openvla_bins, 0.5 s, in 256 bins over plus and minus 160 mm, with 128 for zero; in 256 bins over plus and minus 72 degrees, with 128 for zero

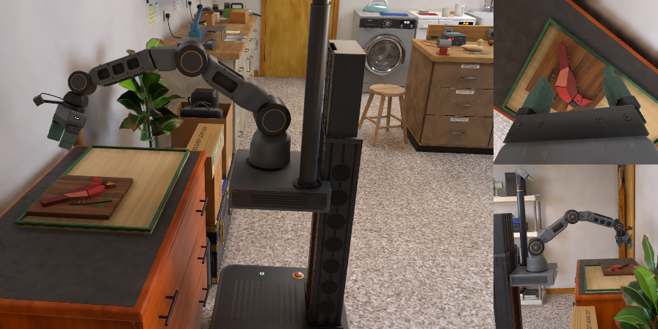R -572 -74 1487, -39 92 6, -65 -32 69, 80. Base. Camera 755, 1 -91 -41

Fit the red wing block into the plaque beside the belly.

done
